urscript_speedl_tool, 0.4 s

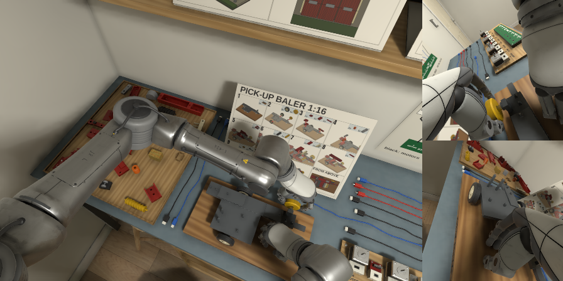R 161 815 145, 1 100 0, -58 0 81, 19, tips 16 33 133, 24 66 134, 6 69 134, -11 71 131. L 230 760 258, -2 100 -4, -94 -1 35, 25, tips 14 -23 134, 17 -79 135, 7 -49 67, -11 -47 60. Base. Camera 852, -2 84 54, 100 2 0

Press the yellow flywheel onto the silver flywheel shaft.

speedl(in_tool([0.000, 0.000, 0.000, 0.00, 0.00, 0.00]), a=5) # right
rq_move(216) # right
set_thumb([0.000, 0.000, 0.000]) # right
set_index([0.000, 0.000, 0.000]) # right
set_middle([0.000, 0.000, 0.000]) # right
set_ring([0.000, 0.000, 0.000]) # right
speedl(in_tool([0.028, 0.004, 0.001, 0.00, 0.00, 0.00]), a=5) # left
rq_move(232) # left
set_thumb([0.000, 0.000, 0.000]) # left
set_index([0.000, 0.000, 0.000]) # left
set_middle([0.000, 0.000, 0.000]) # left
set_ring([0.000, 0.000, 0.000]) # left
set_base([0.000, 0.000, 0.000])
